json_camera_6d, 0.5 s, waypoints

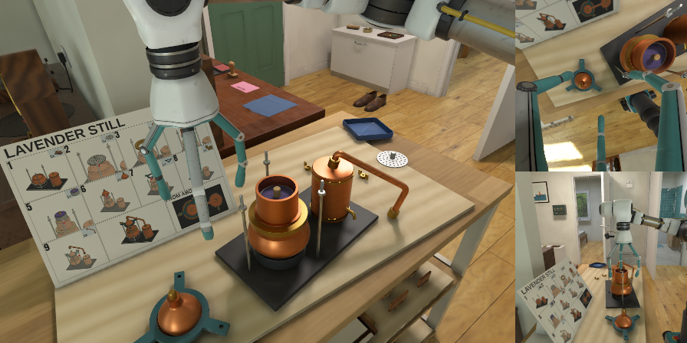R -82 46 499, 6 81 59, 95 14 -28, 122, tips 0 -67 199, 59 34 200, -58 34 200. Base. Camera 1329, -7 -81 -58
{"arm": {"position": [-0.082, 0.046, 0.499], "rotation": [0.310, -0.573, 0.758, 0.949, 0.137, -0.284], "gripper": 0.122, "thumb": [0.000, -0.067, 0.199], "index": [0.059, 0.034, 0.200], "middle": [-0.058, 0.034, 0.200]}, "base": [0.000, 0.000, 0.000]}

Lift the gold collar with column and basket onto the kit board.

{"arm": {"position": [0.033, -0.007, 0.573], "rotation": [0.309, -0.574, 0.758, 0.949, 0.130, -0.289], "gripper": 0.136, "thumb": [0.000, -0.074, 0.199], "index": [0.065, 0.038, 0.200], "middle": [-0.065, 0.037, 0.200]}, "base": [0.000, 0.000, 0.000]}
